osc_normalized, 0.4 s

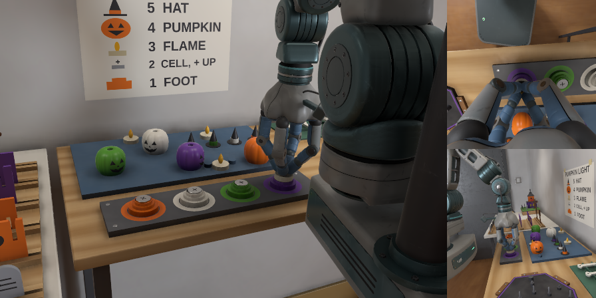R 316 162 54, 0 0 -100, 61 79 0, 3, tips 0 -10 157, 11 0 157, 0 12 157, -11 0 157. Camera -353 440 377, 90 -21 -38, -21 -98 4

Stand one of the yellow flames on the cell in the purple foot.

[0.000, 0.000, 0.000, 0.000, 0.000, 0.000, 0.87, 0.000, -0.104, 0.043, 0.130, -0.006, 0.058, 0.006, 0.154, 0.076, -0.123, -0.006, 0.052]
